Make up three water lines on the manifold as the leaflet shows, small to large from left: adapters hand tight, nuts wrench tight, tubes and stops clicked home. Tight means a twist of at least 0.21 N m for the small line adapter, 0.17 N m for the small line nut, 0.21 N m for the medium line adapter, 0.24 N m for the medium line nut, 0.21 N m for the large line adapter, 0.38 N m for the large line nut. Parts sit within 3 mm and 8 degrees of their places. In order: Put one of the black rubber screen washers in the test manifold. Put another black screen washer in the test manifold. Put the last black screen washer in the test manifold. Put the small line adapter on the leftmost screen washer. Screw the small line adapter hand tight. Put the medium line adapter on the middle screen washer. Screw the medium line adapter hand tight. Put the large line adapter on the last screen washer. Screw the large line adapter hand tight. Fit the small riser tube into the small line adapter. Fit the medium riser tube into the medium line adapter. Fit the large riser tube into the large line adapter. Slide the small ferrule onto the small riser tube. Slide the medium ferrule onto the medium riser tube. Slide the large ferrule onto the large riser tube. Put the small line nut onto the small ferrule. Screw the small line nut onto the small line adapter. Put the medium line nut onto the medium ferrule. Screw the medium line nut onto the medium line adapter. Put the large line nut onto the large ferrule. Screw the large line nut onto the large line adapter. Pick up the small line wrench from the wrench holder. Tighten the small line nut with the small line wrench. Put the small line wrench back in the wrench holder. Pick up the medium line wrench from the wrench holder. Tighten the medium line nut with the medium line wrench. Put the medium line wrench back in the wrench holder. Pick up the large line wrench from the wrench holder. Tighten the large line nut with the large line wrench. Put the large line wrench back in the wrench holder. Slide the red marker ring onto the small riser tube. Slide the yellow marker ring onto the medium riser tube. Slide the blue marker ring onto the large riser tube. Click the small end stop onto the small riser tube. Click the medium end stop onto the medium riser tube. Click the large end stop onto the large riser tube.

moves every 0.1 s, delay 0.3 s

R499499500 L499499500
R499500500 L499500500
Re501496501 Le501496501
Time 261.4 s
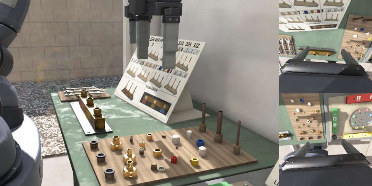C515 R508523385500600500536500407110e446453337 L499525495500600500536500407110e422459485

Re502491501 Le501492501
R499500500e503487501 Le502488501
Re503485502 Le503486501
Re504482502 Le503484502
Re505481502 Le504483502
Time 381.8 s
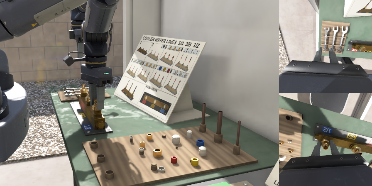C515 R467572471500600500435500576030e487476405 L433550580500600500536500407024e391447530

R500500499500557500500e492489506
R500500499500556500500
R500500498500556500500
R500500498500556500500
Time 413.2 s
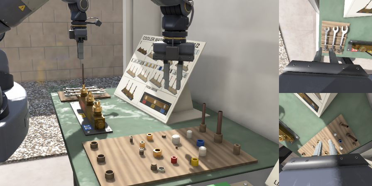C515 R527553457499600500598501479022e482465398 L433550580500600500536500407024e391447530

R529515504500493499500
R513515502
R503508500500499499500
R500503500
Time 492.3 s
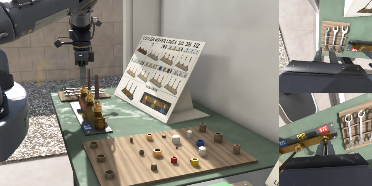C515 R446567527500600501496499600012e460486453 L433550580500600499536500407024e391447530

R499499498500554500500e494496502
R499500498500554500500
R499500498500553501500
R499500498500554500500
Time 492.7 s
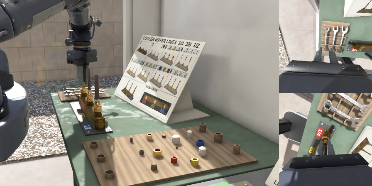C515 R446567527500600500570500572013e456483453 L433550580500600500536500407024e391447530

R499500498500555500500
R499500498500555500500
R499500498500555500500
R499500498500554500500e492497503
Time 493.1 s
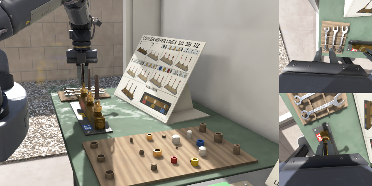C515 R446567527500600500600500499012e453480454 L433550580500600500536500407024e391447530

R499500498500554501500
R499499498500554501500
R499499498500553500500
R499499498500555500500
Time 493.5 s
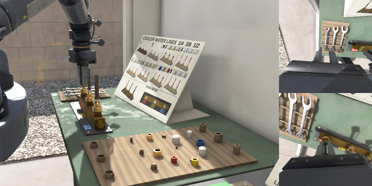C515 R446567527500600500568500427013e448477455 L433550580500600500536500407024e391447530

R500500498500555500500
R500500498500554500500
R499500498500554500500e489499504
R499500498500555500500
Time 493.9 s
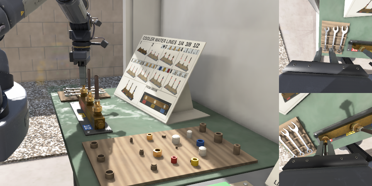C515 R446567527500600500495500400012e443474456 L433550580500600500536500407024e391447530

R499500498500554500500
R499500498499541500515
R499500498499521500511
hold
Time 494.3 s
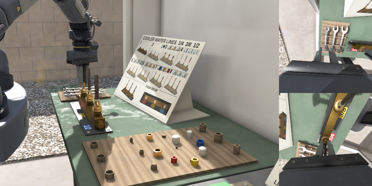C515 R446567527500600501424500435012e438473457 L433550580500600499536500407024e391447530

hold
hold
hold
R500499499501488499500
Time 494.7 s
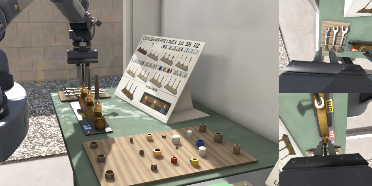C515 R446567527499600500405499468024e435473458 L433550580500600500536500407024e391447530

R500499499501466500500
R500498499500451500500
R500499499500446500500
R499499499500446500500e516506498
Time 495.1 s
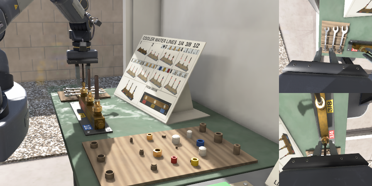C515 R446567527500600500407500462023e435473458 L433550580500600500536500407024e391447530

R499499498500446500500
R500499498500447500500
R499500499500446500500
R499499499500447500500
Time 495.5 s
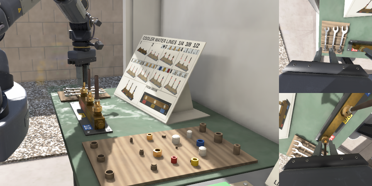C515 R446567527500600500460500408023e441474456 L433550580500600500536500407024e391447530

R499499499500447500500
R500499498500446500500
R500499499500446500500
R499500499500446500500e513510497
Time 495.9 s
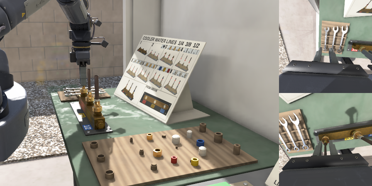C515 R446567527500600500538500407023e446476455 L433550580500600500536500407024e391447530

R499500499500446500500
R500499498500446500500
R500499499500446500500
R499500499500445500500
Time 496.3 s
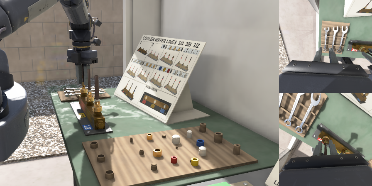C515 R446567527500600500593500463023e451479455 L433550580500600500536500407024e391447530

R499499499500446500500
R499499499500446500500
R499499498500445500500
R500499498500447500500e509510498
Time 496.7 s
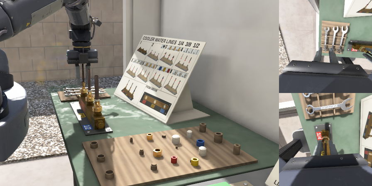C515 R446567527500600500591500542023e455482454 L433550580500600500536500407024e391447530

R500499499501445500500
R499500499501446500500
R499499499500446500500
R499499499500445500500
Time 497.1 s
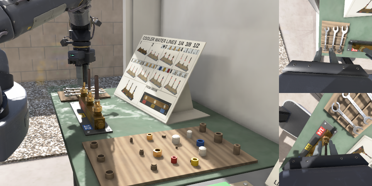C515 R446567527500600499533500594023e458485453 L433550580500600500536500407024e391447530

R500499499500446500500
R500500498500458500500
R500499499500479500500e503506500
hold
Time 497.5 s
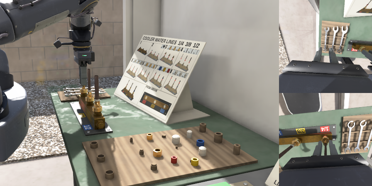C515 R446567527500600500455500589023e460488453 L433550580500600500536500407024e391447530

R499499499
hold
hold
R499499499501500500497
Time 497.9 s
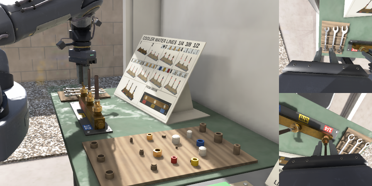C515 R446567527500600500424500565023e462490453 L433549580500600500536500407024e391446530

R499499499501500500496
R500499499500501500508
hold
R499499499500500500500
R499499498500499500497
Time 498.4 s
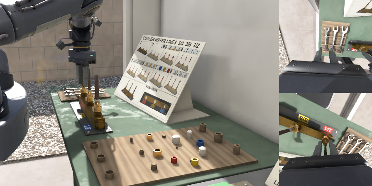C515 R446567527500600500424500565023e462490452 L433550580500600500536500407024e391447530

hold
hold
R500499499500501500508
R500499499500501500497
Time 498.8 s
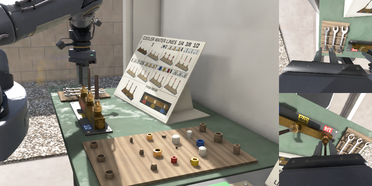C515 R446567527500600500424500566021e462490453 L433550580500600500536500407024e391447530

hold
hold
R499500499501500500497
hold
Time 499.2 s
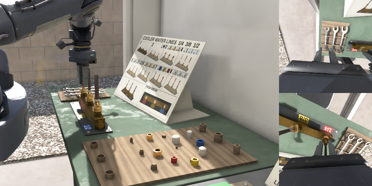C515 R446567527500600500425500566018e462490453 L433550580500600500536500407024e391447530

R499499499500499500497
hold
R499499499500504500500
R499499499500522500500
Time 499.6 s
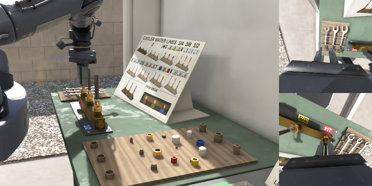C515 R446567527500600500425500566013e462490452 L433550580500600500536500407024e391446530

R499499499500540500500
R499499499500550499508
R499499499500551499500e495495500
R499499499500553500500
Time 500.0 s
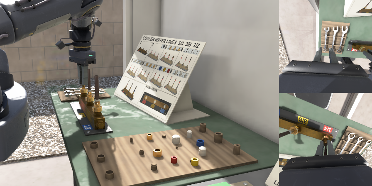C515 R446567527500600500434500575013e461489453 L433550580500600500536500407024e391447530

R499499498500552500500
R499499498500553500500
R500500498500551500500
R500500498500551500500
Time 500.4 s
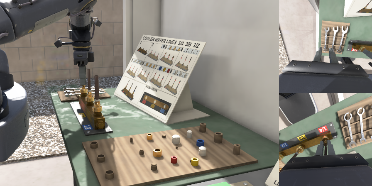C515 R446567527500600500502500600013e459487453 L433550580500600499536500407024e391447530

R499500498500552500500e494496502
R499500497500552500500
R499499498500551500500
R499499498499551500500
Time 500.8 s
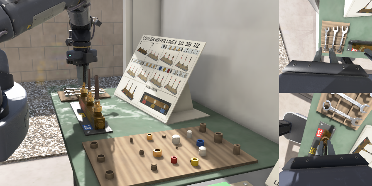C515 R446567528500600500571500570013e456483454 L433550580500600500536500407024e391447530

R499499497499551500500
R499499498500552500500
R499499498500553500500e493496502
R499499498500552500500
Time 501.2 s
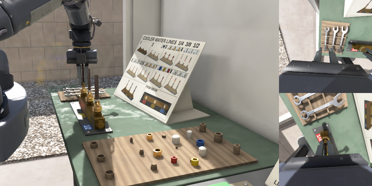C515 R446567528500600500600500500013e453480454 L433550580500600500536500407024e391447530

R499499498500551500500
R499499498500552500500
R499499498500553500500
R499499498500552500500
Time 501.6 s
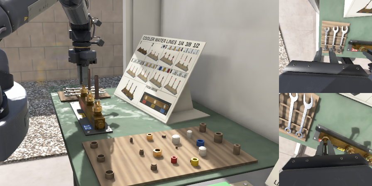C515 R446567527500600500572500431013e449478455 L433550580500600500536500407024e391447530

R499500498500551500500
R499500498500552500500
R499499498500550500500e491499503
R499499498500543500500
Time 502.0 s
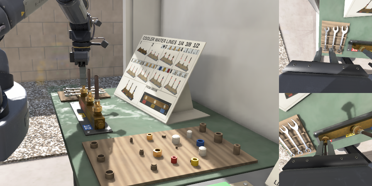C515 R446567527500600500502500400013e444475456 L433550580500600500536500407024e391447530

R499499498500535500500
R499499498500531500500
R499499498500530500500
R499499498500531500500
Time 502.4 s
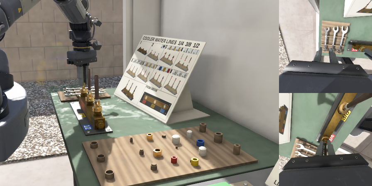C515 R446567527500600500436500423013e440474457 L433550580500600499536500407024e391447530

R499499498500529500508
R499499498500517500500
R499500498500506500508
hold
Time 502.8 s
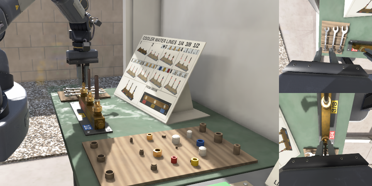C515 R446567527500600501408500460014e436473457 L433550580500600500536500407024e391447530

hold
hold
hold
R499500498499500500514
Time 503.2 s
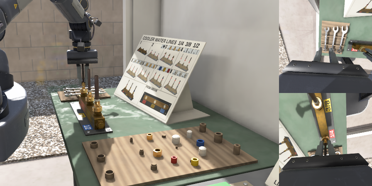C515 R446567527500600501403500475014e435472458 L433550580500600500536500407024e391447530

R499500498499500500512
hold
hold
hold
hold
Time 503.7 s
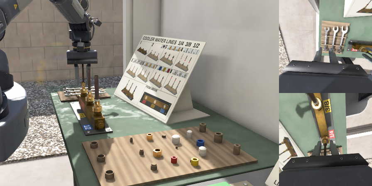C515 R446567527500600500403500475028e434473458 L433550580500600500536500407024e391447530

hold
hold
R499490499501496500500
R499479499501493500500
R500464499500488500500
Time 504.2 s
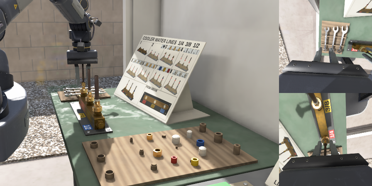C515 R446567527500600500403500475026e434473458 L433550580500600500536500407024e391447530

R500454499500484500500
R500450497500481500500
R501453495500481500500
R505462491500481500500
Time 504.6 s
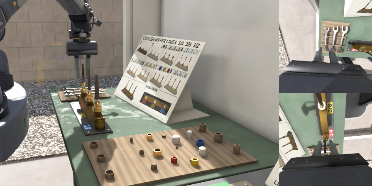C515 R446557527500600500407500462026e435469456 L433550580500600500536500407024e391447530

R508469487500481500505
R512479482499481500500e514488484
R516489478499481500500e517489482
R519499473500481500500
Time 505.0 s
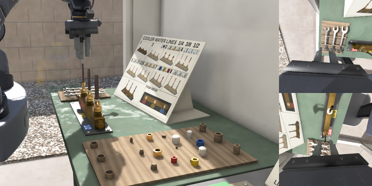C515 R447538525500600501422500437026e436462450 L433550580500600499536500407024e391447530

R522507468500481500500
R524514464500482500497
R527519462500481500500
R528522460500481500500
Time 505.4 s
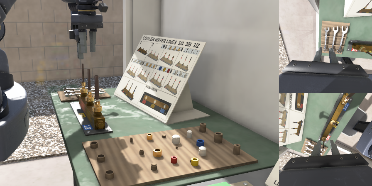C515 R455535515500600500443500418031e442456441 L433550580500600499536500407024e391447530

R529522460500481500500
R529522460500481500500
R528522461500481500500
R528522460499480500500
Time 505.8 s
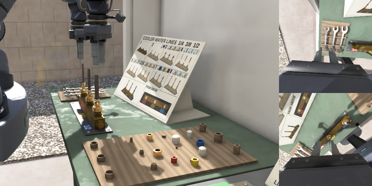C515 R467544499500600500468500405029e451452431 L433550580500600499536500407024e391447530

R529522459500480500500e524506476
R528522460500481500500e523507475
R529522460500481500500e522508476
R528522461500481500500e520509477
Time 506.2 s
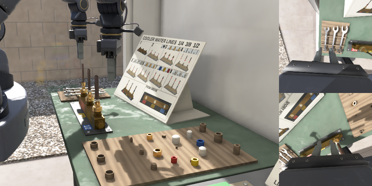C515 R480554483500600500497500400028e460452421 L433550580500600499536500407024e391447530

R529523460500481499500e520511476
R528522460500481499500
R527522461500481500500
R528523461500481500500
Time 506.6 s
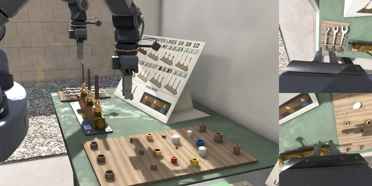C515 R493564466499600500526500403028e470455410 L433550580500600499536500407024e391447530

R526524464500483500500
R517522476500489500500
R507518488500494499500
R501510496
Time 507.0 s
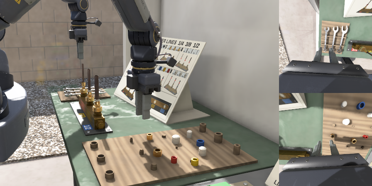C515 R505574450499600500552501414028e478461400 L433550580500600500536500407024e391447530

R500503499
hold
hold
hold
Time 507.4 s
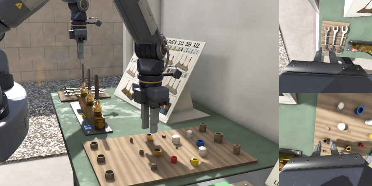C515 R508580445500600500559500419028e482465397 L433550580500600500536500407024e391447530

hold
hold
R499499500
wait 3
R499505499500501500500
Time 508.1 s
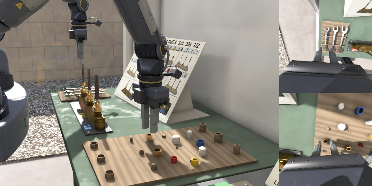C515 R508580446500600500558500419028e482465397 L433550580500600500536500407024e391447530

R499510499500502500500
R499513499500503500500
R500511499
R500507499500501500500
hold
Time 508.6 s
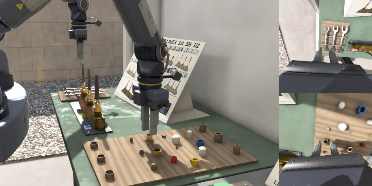C515 R508583446500600500557500418028e483467398 L433550580500600500536500407024e391447530

hold
R499499499500500500482
hold
hold
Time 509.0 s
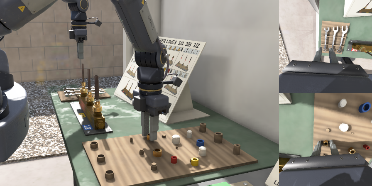C515 R508586446500600500555500417028e484469400 L433550580500600500536500407024e391447530

hold
hold
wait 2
R500499499500500500494
hold
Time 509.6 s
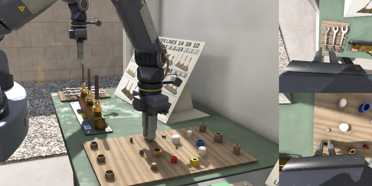C515 R508586446500600500555500417015e484468400 L433550580500600500536500407024e391447530

hold
R499491500500499500500
R499482501500497500500
R498471505500492500500
R497465508500486500500
R496463511500482500500
R496464512500481500500
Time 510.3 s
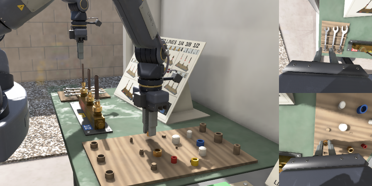C515 R508582446500600500557500418015e483466399 L433550580500600500536500407024e391447530

R494467513500481500500
R490471515500481500500
R486476517500481500500e497496500
R483480518500481500500
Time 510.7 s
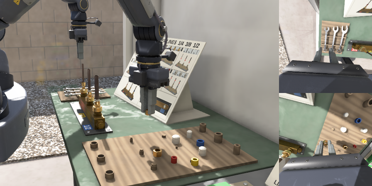C515 R507567451500600500575500434015e478460396 L433550580500600500536500407024e391447530

R479483520500481500500
R475486523500481500500
R473488524500481500500
R472490524500481501500
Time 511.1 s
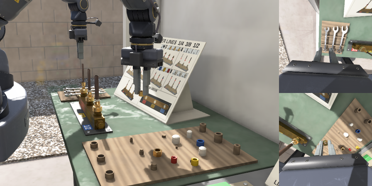C515 R501556458500600500591500458015e476458396 L433549580500600500536500407024e391447531

R472490524501481501500
R472490524501481500500
R472490524500481500500
R472489525500481500500
